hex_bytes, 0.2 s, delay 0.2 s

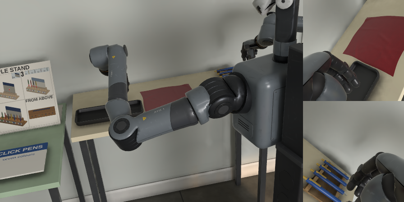R 377 691 1584, -5 97 24, -21 -24 95, 18, tips 17 30 123, 25 65 125, 6 64 125, -13 40 66. L -197 671 1325, -4 100 -7, -31 -8 -95, 30, tips 17 -23 124, 26 -70 125, 6 -70 125, -13 -40 66. Base. Camera 1622, -5 48 88, 99 11 0

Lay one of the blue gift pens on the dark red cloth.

7E480281D7E17FD805C6D8008008008008008008008008008008008007EF7F4828800800830AFD800800800800800800800800800800800800800800800
